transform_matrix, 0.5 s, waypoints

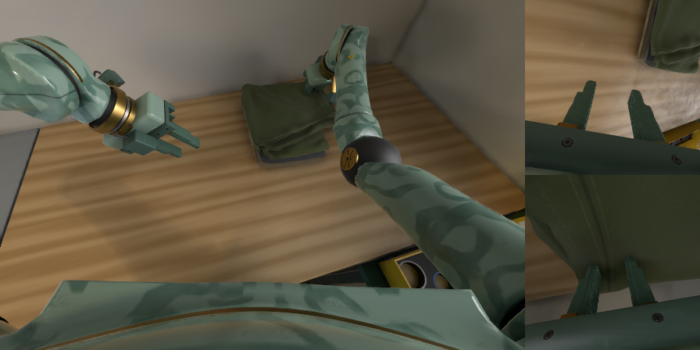R 736 -151 834, 44 15 -88, -30 95 2, 30. L 415 167 940, 22 -42 -88, 15 -88 46, 40. Base. Camera 168 1 1269, 49 1 -87, 2 -100 0
right matrix: -0.846 -0.297 0.442 0.736 -0.256 0.955 0.152 -0.151 -0.467 0.016 -0.884 0.834; gripper: 0.030
left matrix: 0.965 0.146 0.219 0.415 0.230 -0.876 -0.425 0.167 0.130 0.460 -0.878 0.940; gripper: 0.040
base: 0.000 0.000 0.000

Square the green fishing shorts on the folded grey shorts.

right matrix: -0.837 -0.318 0.444 0.743 -0.271 0.948 0.168 -0.145 -0.475 0.020 -0.880 0.833
left matrix: 0.965 0.147 0.219 0.415 0.230 -0.876 -0.425 0.167 0.129 0.460 -0.878 0.940
